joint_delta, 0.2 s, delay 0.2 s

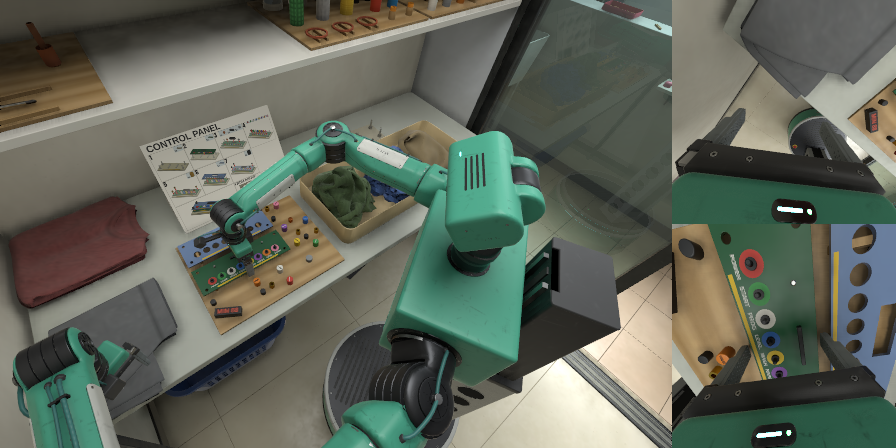R joints 90 12 -99 82 -88 81 10, 612 24 880, -1 0 -100, 87 -49 0, 103. L joints 116 65 -112 95 101 -90 29, 584 444 1021, 1 0 -100, 0 -100 0, 110. Torso joints 589. Base. Camera 180 417 1752, 20 -59 -78, -91 -40 6

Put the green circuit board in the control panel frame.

R498501499499499499499460
